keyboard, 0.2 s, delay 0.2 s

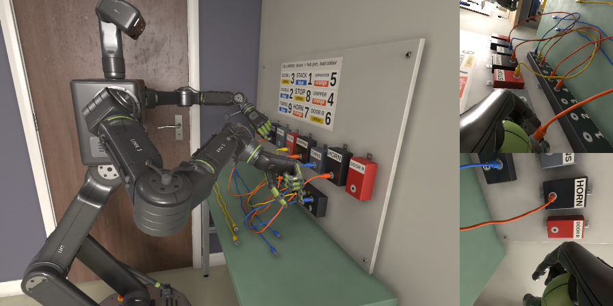R 162 291 570, 30 71 -64, 94 -9 34, 11, tips 15 28 125, 15 65 125, 7 43 74, -10 40 66, -22 39 60. L 174 273 1162, 56 82 12, -23 1 97, 11, tips 15 -28 124, 15 -65 125, 6 -43 75, -10 -40 66, -21 -39 60. Base. Camera 497, 1 29 96, 100 -2 0

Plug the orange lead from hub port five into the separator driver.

R> x1 L> a1 f1 s1
